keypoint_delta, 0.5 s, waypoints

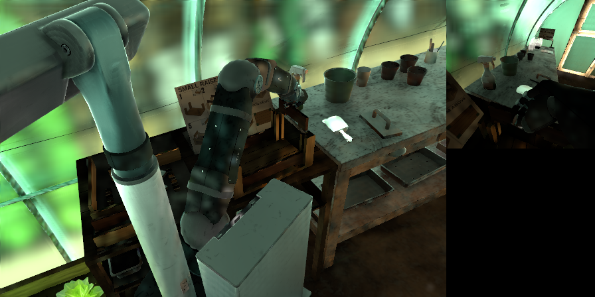R 194 691 1116, -28 83 47, 92 9 39, 7, tips 15 37 124, 24 58 126, 7 60 125. Base. Camera 908, -6 62 78, 100 10 0

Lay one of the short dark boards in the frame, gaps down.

R499519498506501504494500499t504517494i498488495m500493497 B500500500
